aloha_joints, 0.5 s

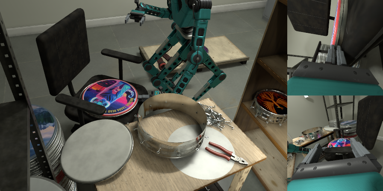R joints -15 16 -3 129 -100 51 -58, 378 -72 779, 53 84 -7, 85 -53 2, 94. L joints 7 24 -13 30 -12 61 121, 458 354 471, 93 -36 -4, -3 1 -100, 8. Torso joints 19. Camera 852 1585 1628, -24 -71 -66, -95 30 3
[0.128, 0.422, -0.219, 0.526, -0.209, 1.060, 2.113, 0.09, -0.258, 0.274, -0.054, 2.259, -1.750, 0.889, -1.004, 1.00, 0.019]

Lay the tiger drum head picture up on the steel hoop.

[0.000, 0.488, -0.202, 0.811, -0.188, 0.917, 2.164, 0.00, -0.258, 0.274, -0.054, 2.259, -1.750, 0.889, -1.004, 1.00, 0.019]
